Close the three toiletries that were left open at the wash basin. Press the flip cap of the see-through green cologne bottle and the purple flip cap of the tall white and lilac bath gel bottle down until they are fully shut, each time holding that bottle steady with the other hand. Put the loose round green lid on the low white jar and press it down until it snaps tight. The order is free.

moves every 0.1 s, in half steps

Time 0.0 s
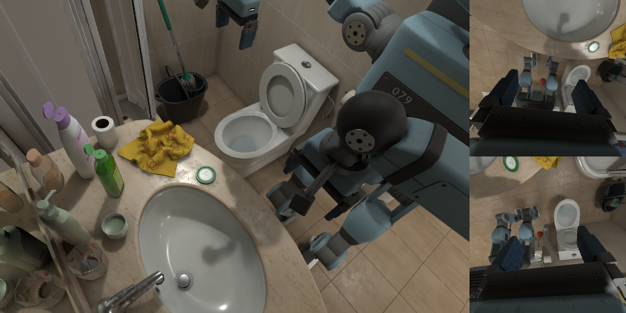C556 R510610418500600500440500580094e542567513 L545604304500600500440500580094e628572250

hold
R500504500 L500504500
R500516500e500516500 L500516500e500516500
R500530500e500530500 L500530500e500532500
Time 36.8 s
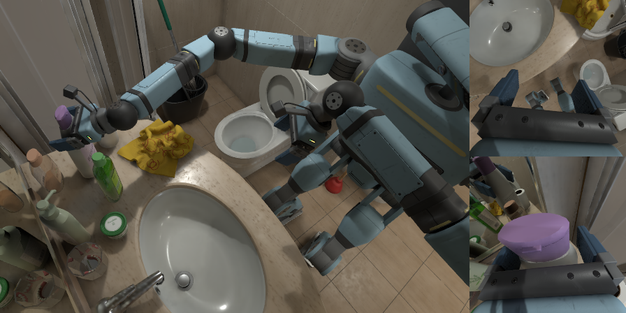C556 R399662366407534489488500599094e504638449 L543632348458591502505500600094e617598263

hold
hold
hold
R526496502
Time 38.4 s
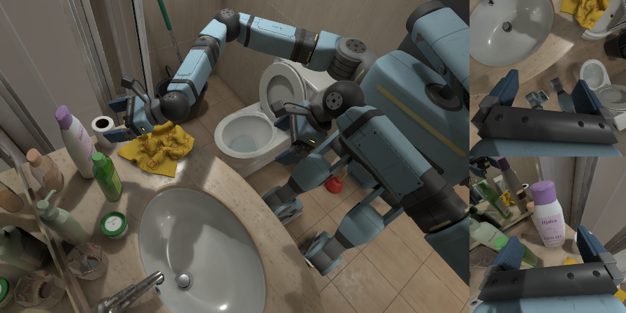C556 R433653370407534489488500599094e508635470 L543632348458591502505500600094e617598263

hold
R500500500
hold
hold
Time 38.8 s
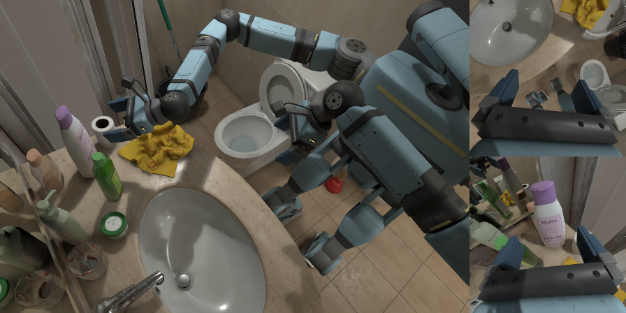C556 R433653370407534489488500599094e508635470 L543632348458591502505500600094e617598263

hold
hold
hold
hold
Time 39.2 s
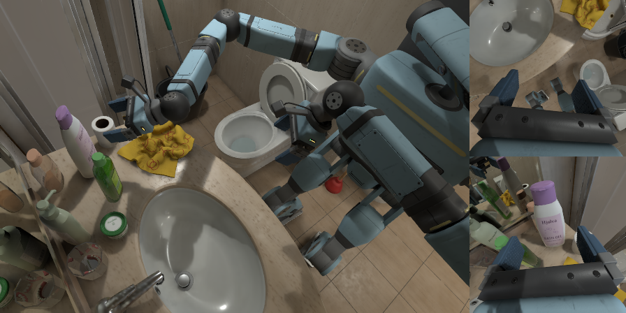C556 R433653370407534489488500599094e508635470 L543632348458591502505500600094e617598263

done
